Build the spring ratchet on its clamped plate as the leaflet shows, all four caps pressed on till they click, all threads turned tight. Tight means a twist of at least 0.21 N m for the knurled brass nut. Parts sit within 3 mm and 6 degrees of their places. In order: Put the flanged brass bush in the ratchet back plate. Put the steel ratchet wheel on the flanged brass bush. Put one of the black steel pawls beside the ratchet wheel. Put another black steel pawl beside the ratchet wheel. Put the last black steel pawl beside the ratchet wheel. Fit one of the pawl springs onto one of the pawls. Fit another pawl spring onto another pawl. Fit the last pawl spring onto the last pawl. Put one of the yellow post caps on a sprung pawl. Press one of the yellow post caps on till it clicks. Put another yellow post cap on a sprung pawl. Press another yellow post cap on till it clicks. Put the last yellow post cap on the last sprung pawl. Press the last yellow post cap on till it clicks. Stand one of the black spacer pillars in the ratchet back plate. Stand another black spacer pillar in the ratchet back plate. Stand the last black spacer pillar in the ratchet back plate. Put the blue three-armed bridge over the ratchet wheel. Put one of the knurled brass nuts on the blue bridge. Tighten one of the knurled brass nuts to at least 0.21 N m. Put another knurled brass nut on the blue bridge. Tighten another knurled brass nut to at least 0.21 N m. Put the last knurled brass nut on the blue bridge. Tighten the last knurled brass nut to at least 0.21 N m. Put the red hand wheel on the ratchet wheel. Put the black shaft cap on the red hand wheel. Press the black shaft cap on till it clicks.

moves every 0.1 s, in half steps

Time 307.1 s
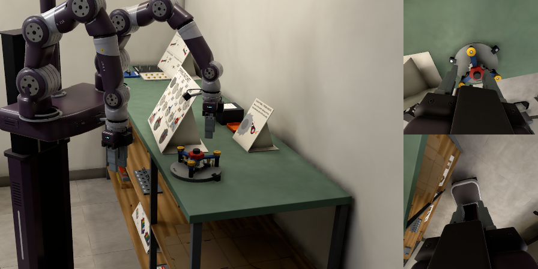C520 R440664613500600501451501413034e419541617 L514656681500600499490499401060e469548694

L555446600502466499500
L532458616502464499500
L515464626502462499500
L502472628502464499500
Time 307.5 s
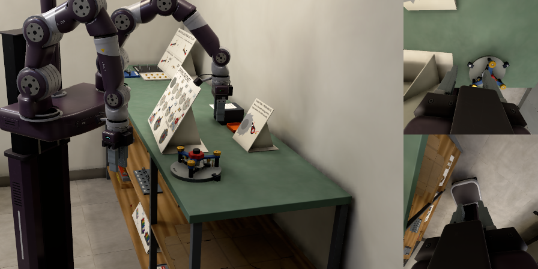C520 R441664613500600501451501413034e419541617 L521649701500600499512499401060e469544706

L496476624502466499500
L493484606503470501500
L493488581503478501500
L496494543503488501500
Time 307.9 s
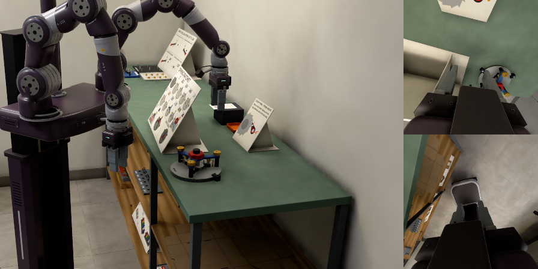C520 R441664613500600501451500413034e419541617 L520645724500600500533500406060e467542716

hold
L496498500
hold
hold
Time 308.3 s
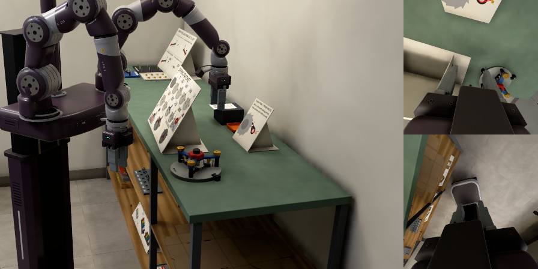C520 R441664613500600501451500413034e419541617 L520645725500600500534500406060e467542717

hold
hold
hold
hold
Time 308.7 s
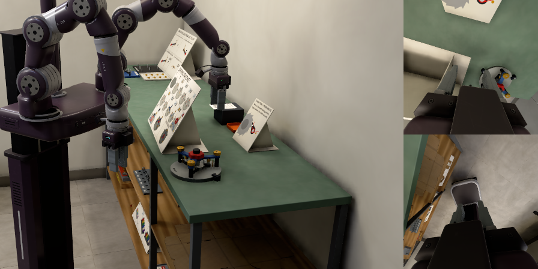C520 R441664613500600501451500413034e419541617 L520645725500600500534500406060e467542717

hold
hold
hold
hold
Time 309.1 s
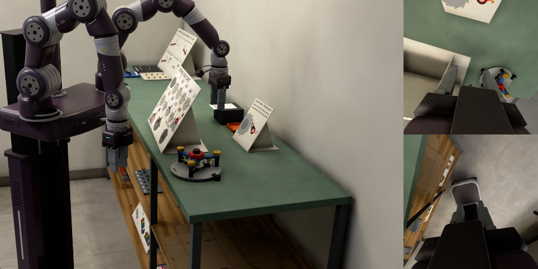C520 R441664613500600501451500413034e419541617 L520645725500600500534500406060e467542717

done
